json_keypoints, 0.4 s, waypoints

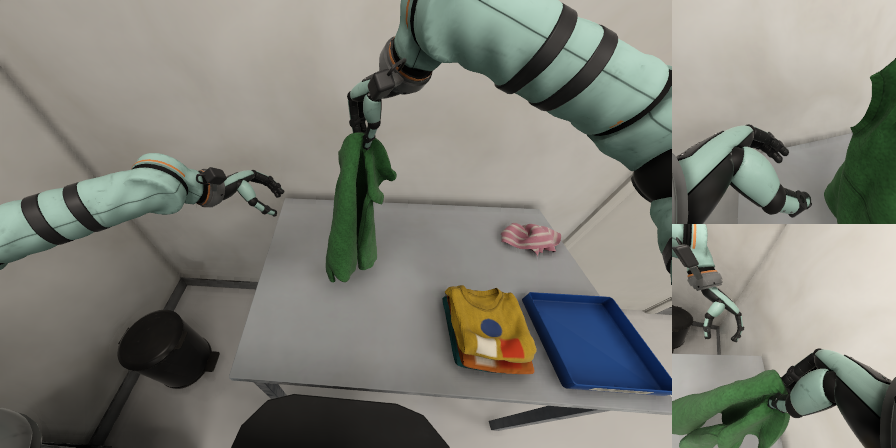R 480 -7 465, 2 -2 -100, 79 62 0, 0, tips 13 32 105, 19 43 106, 3 41 106. L 477 166 324, 3 -71 -70, -100 -5 0, 50, tips 13 -8 104, 17 -71 105, 3 -71 105. Base. Camera 95 8 672, 68 6 -73, 8 -100 0
{"right": {"points": [477.6, -4.8, 585.2, 472.4, -13.5, 465.2, 488.2, -1.2, 465.3], "thumb": [13.4, 32.2, 105.0], "index": [18.9, 42.7, 105.5], "middle": [3.3, 40.6, 105.6]}, "left": {"points": [473.0, 251.5, 408.1, 441.7, 164.3, 324.1, 511.8, 167.5, 324.0], "thumb": [12.9, -8.0, 104.1], "index": [17.5, -70.9, 105.2], "middle": [3.4, -70.7, 105.2]}, "base": [0.0, 0.0, 0.000]}

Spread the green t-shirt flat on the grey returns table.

{"right": {"points": [469.7, -7.4, 584.4, 469.8, -18.8, 464.5, 482.1, -2.7, 464.7], "thumb": [14.8, 50.8, 97.7], "index": [16.6, 30.1, 99.7], "middle": [3.6, 34.2, 101.8]}, "left": {"points": [472.8, 251.0, 399.7, 441.6, 163.0, 316.5, 511.5, 166.2, 316.3], "thumb": [13.0, -8.1, 104.1], "index": [17.5, -71.3, 105.0], "middle": [3.5, -71.1, 104.6]}}
